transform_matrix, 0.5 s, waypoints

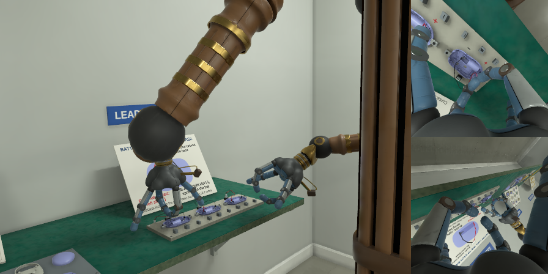R 378 -13 946, 45 71 -55, 29 46 84, 14, tips 0 -16 162, 146 0 157, 0 17 163, -146 0 157. L 541 251 904, -1 -7 -100, -100 8 1, 0, tips 0 7 163, 130 0 169, 1 -10 163, -131 0 169. Base. Camera -320 846 1302, 74 -66 -13, -67 -74 -4
right matrix: -0.845 0.294 0.447 0.378 0.535 0.461 0.708 -0.013 0.002 0.837 -0.546 0.946; gripper: 0.014; thumb: 0.000 -0.016 0.162; index: 0.146 0.000 0.157; middle: 0.000 0.017 0.163; ring: -0.146 0.000 0.157
left matrix: -0.081 -0.997 -0.011 0.541 -0.994 0.082 -0.066 0.251 0.067 0.005 -0.998 0.904; gripper: 0.000; thumb: 0.000 0.007 0.163; index: 0.130 0.000 0.169; middle: 0.001 -0.010 0.163; ring: -0.131 0.000 0.169
base: 0.000 0.000 0.000

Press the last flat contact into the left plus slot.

right matrix: -0.841 0.300 0.451 0.378 0.541 0.462 0.703 -0.013 0.002 0.835 -0.551 0.946; thumb: 0.000 -0.016 0.163; index: 0.146 0.001 0.158; ring: -0.146 0.000 0.158
left matrix: -0.075 -0.997 -0.010 0.542 -0.995 0.075 -0.069 0.251 0.069 0.004 -0.998 0.900; thumb: 0.000 0.005 0.162; middle: 0.000 -0.007 0.161; ring: -0.130 0.000 0.169
